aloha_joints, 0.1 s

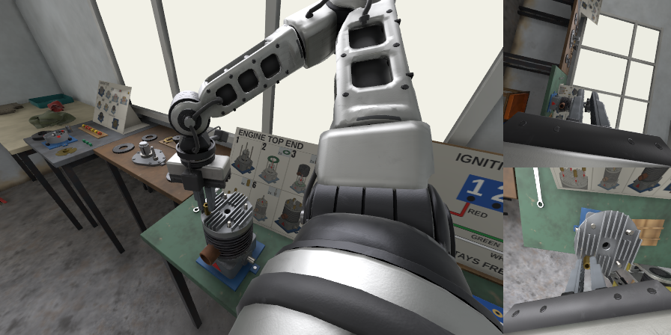R joints -19 126 12 129 -68 61 115, 326 -295 213, 0 0 -100, -95 -32 0, 12. L joints 14 46 -2 84 -47 72 9, 480 269 219, 36 -93 0, 0 0 100, 13. Torso joints 485. Base. Head -60 34. Camera 84 -77 526, 41 -72 -57, -87 -50 0
[0.248, 0.800, -0.038, 1.466, -0.828, 1.261, 0.152, 0.11, -0.332, 2.203, 0.214, 2.257, -1.185, 1.073, 2.006, 0.11, 0.485, 0.000, 0.000, 0.000, -1.051, 0.601]

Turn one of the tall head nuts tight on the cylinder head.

[0.247, 0.801, -0.037, 1.466, -0.828, 1.262, 0.152, 0.11, -0.307, 2.274, 0.160, 2.263, -1.137, 1.006, 2.457, 0.07, 0.485, 0.000, 0.000, 0.000, -1.049, 0.601]
